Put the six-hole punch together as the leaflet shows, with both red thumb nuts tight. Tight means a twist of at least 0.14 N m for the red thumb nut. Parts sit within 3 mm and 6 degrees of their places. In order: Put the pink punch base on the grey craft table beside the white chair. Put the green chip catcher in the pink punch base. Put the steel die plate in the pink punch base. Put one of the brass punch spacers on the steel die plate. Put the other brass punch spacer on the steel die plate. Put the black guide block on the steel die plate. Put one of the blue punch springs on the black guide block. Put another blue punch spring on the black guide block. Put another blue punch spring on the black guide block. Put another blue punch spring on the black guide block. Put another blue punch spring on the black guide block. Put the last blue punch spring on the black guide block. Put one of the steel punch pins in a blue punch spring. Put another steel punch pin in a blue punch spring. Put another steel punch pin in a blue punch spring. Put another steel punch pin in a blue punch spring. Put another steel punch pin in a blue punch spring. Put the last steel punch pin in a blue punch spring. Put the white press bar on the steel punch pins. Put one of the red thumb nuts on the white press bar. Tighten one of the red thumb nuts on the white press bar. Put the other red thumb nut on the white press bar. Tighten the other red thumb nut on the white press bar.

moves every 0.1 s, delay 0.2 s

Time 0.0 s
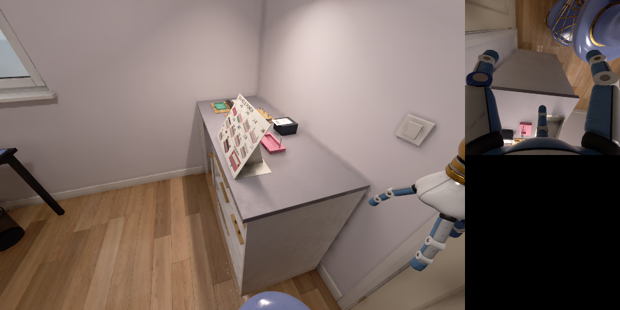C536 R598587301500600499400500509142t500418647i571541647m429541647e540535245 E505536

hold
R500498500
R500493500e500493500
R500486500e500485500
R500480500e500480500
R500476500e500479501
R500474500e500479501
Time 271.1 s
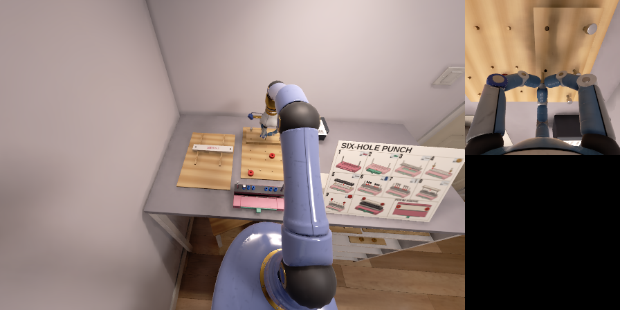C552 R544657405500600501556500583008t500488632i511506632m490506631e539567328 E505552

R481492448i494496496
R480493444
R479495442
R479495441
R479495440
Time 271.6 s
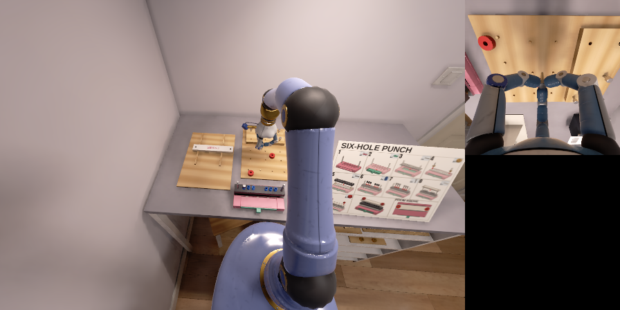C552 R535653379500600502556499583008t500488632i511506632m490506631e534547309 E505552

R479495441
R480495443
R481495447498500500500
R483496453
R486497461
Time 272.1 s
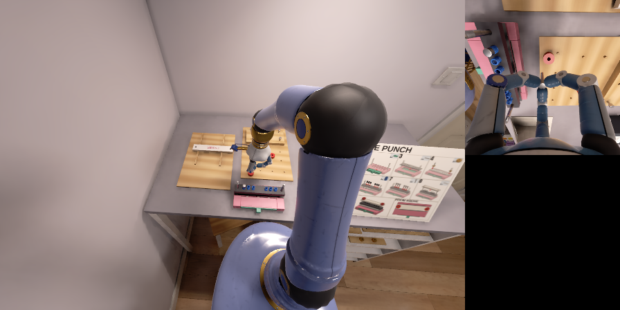C552 R524651348500600501556499583008t500488632i511506632m490506631e533535287 E505552

R489497471
R492498479
R496499488
R499500495
hold
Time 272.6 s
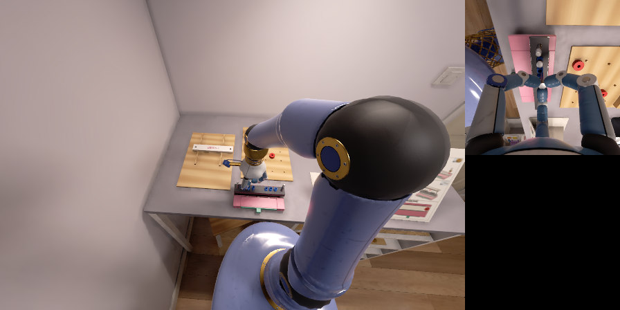C552 R518650334500600501556500583008t500488632i511506632m490506631e534532277 E505552

hold
R500499501
R499499501499501500500
R499498500498501500500
R499499499
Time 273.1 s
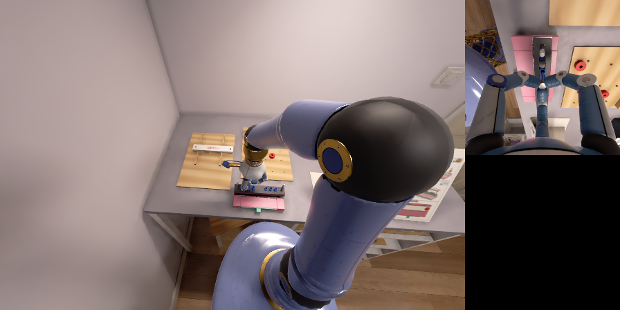C552 R518650334500600500556500583008t500488632i511506632m490506631e534532277 E505552

R500501499
R500503500
R501504500
R501504500
R500505500
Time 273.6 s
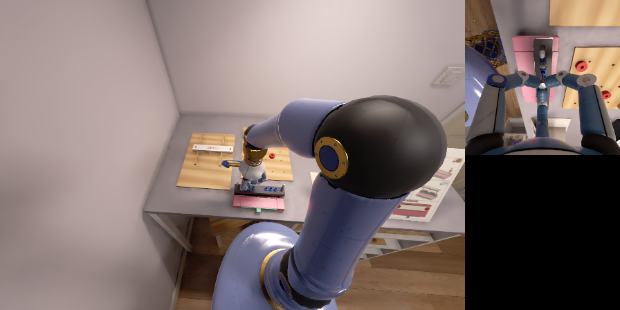C552 R518651333500600498557502582008t500488632i511506632m490506631e534532278 E505552

R500499500
hold
hold
hold
hold
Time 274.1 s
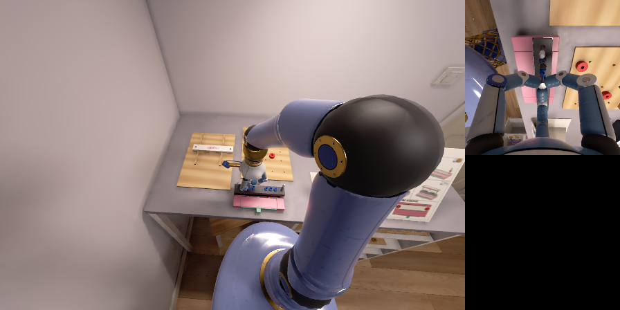C552 R518651334500600498557501582008t500488631i511506632m490506631e534532278 E505552

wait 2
R501500500
hold
R501499500500501499500
R500499501
R499500501500500500500
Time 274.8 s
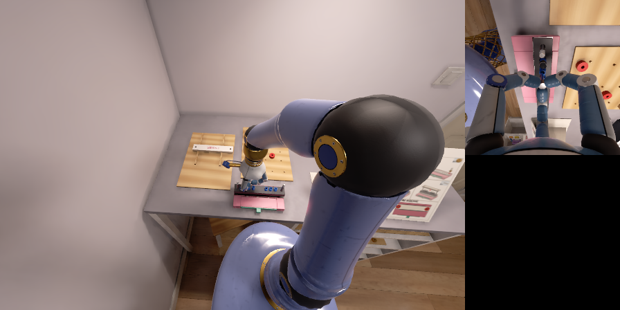C552 R518651333500600498557501582008t500488631i511506632m490506631e534532278 E505552

R498500500
hold
R499500499
R500500498i494495495m504498498
hold
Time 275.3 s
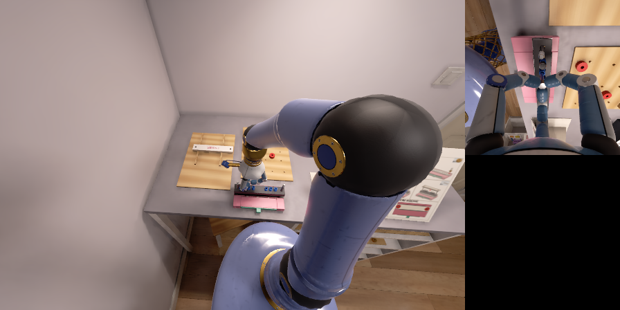C552 R518651334500600498557501582008t500488631i511506632m490506631e533532278 E505552

R501499499
R502500500
hold
R501500501
hold
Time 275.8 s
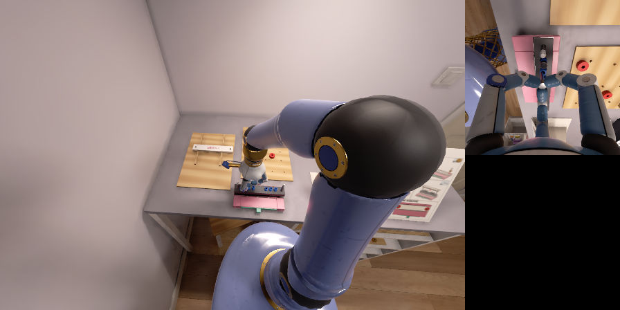C552 R518651333500600498557501582008t500488631i511506632m490506631e534532278 E505552

R499500500
R499502500
R500505500
R500506500
R500506500
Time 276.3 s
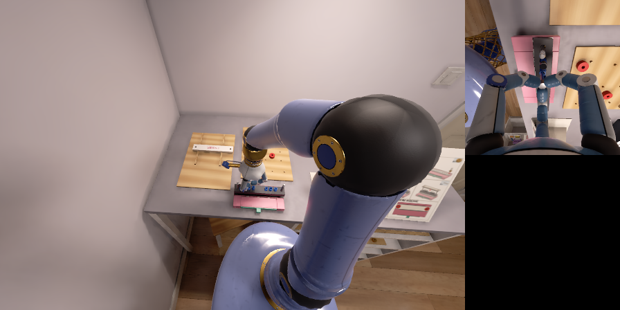C552 R518652333500600498557501582008t500488631i511505632m490506631e533532279 E505552

R500505500
R500505500
R500506500
R500506500
R500505500
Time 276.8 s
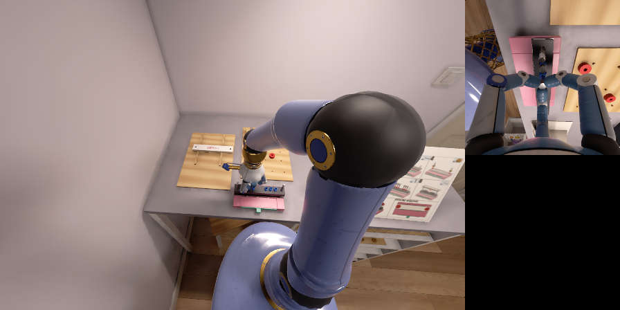C552 R518655333500600498557501582008t500488631i511505632m490506631e532533281 E505552

R500499500
hold
hold
hold
hold
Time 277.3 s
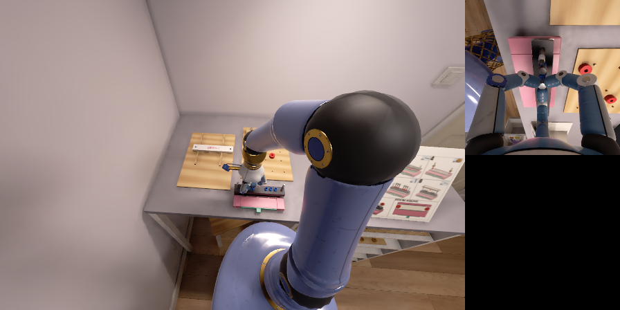C552 R518655333500600498557501582008t500488631i511505631m490506631e532533281 E505552

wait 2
R501499499
R502499499
R502500500
R500500502
R498500502
R498500500
R499500499i494496496m505497497
